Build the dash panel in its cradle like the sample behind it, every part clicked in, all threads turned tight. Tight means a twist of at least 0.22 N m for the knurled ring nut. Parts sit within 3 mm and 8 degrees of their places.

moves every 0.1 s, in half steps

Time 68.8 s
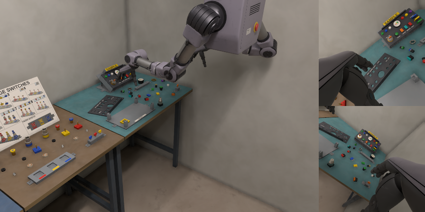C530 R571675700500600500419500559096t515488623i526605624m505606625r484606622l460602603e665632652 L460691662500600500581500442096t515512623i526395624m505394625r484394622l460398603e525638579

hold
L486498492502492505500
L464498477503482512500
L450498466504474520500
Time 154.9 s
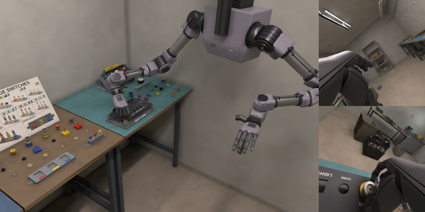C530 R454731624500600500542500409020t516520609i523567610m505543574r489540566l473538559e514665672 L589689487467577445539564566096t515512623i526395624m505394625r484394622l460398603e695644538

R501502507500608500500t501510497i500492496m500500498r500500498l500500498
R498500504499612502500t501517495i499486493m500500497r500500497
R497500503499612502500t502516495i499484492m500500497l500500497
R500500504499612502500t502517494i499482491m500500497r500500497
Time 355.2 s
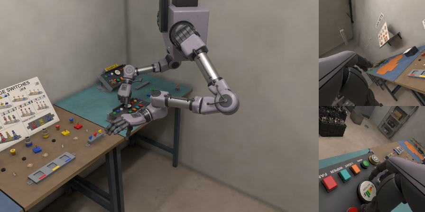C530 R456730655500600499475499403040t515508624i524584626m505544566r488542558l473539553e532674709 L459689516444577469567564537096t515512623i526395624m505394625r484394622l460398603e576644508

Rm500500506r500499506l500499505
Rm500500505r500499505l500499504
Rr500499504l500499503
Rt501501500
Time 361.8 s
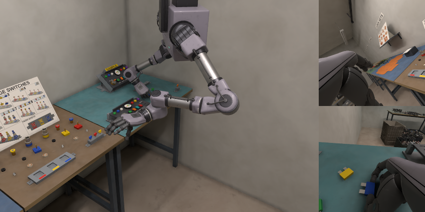C530 R489747719533588533557509419013t515526608i523565609m505544567r489540559l473538554e522663730 L459689516444577469567564537096t515512623i526395624m505394625r484394622l460398603e576644508

R500500500
R500496500t501504499i500495498m500500497r500501498l500501498
R500490500r500501498
R500484500m500501498
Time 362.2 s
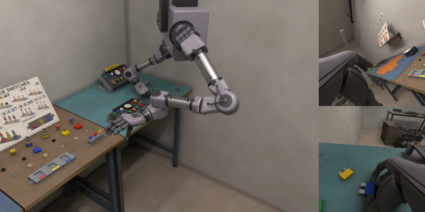C530 R489746719533588533557509419013t516526608i523565609m505544564r488542557l472539552e522663730 L459689516444577469567564537096t515512623i526395624m505394625r484394622l460398603e576644508

R500482500i500495499r500501499l500501499
R500474500
R500468500
R500478500
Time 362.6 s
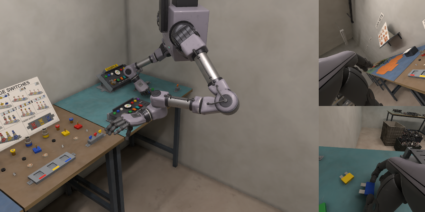C530 R489741719533588534558510419014t516526608i523565609m505545563r488543556l472540551e523660733 L459689516444577469567564537096t515512623i526395624m505394625r484394622l460398603e576644508

R500492500
hold
hold
B500501499
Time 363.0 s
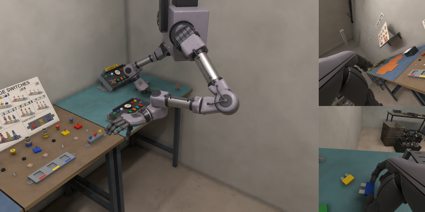C530 R489740719533588534557510419014t516526608i523565609m505545563r488543556l472540551e523660734 L459689516444577469567564537096t515512623i526395624m505394625r484394622l460398603e576644508

B503505492
B508512480
B514521465
B519529451
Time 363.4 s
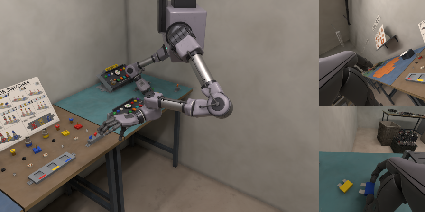C530 R494740716535588531551509415014t516526608i523565609m505545563r488543556l472540551e527660729 L449690516442577473570564532096t515512623i526395624m505394625r484394622l460398603e567644501

B524536440
B527539433
B529542428
B530543426
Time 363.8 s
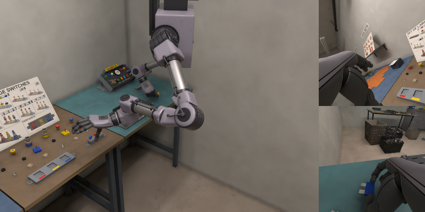C530 R504740704541588523533509406014t516526608i523565609m505545563r488543556l472540551e539660712 L419690517437577485575564517096t515512623i526395624m505394625r484394622l460398603e534644480

B530543427
Ri499494497 B527538434
Rt500503499i499495497 B524534441
B520528451
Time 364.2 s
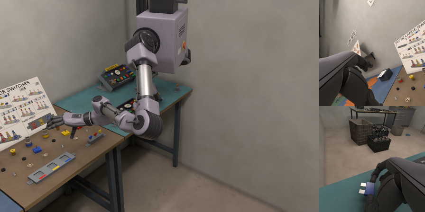C530 R510740691544588515514509401014t515526608i523565609m505545563r488543556l472540551e547660691 L391689525436577498577564503096t515512623i526395624m505394625r484394622l460398603e495644465

B514521464
B508513479
B502504492
hold
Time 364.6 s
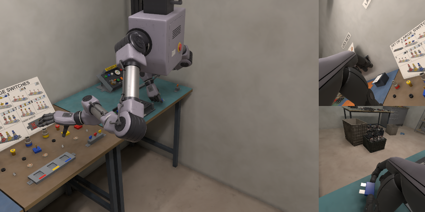C530 R512740688545588512509509401014t515526608i523565609m505545563r488543556l472540551e549660683 L384689528436577501577564498096t515512623i526395624m505394625r484394622l460398603e480644462

hold
hold
hold
hold
